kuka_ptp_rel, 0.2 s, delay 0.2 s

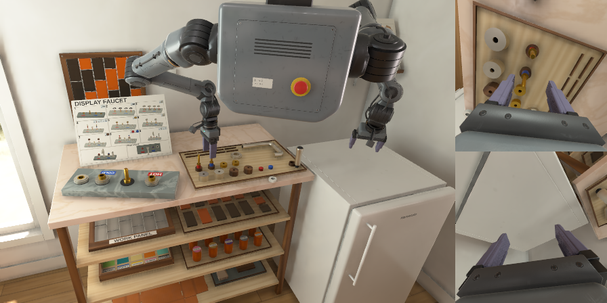R joints 107 -7 146 127 44 -41 162, 389 -359 188, 47 0 -88, 0 100 0, 94. L joints 41 60 -76 111 -69 -32 83, 325 293 88, 0 0 -100, 77 64 0, 65. Torso joints 615. Base. Camera -861 -42 766, 86 18 -48, 23 -97 4

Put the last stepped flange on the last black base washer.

L: PTP_REL {A1 6.31, A2 -7.01, A3 -4.45, A4 -7.40, A5 -0.34, A6 2.55, A7 -1.06}
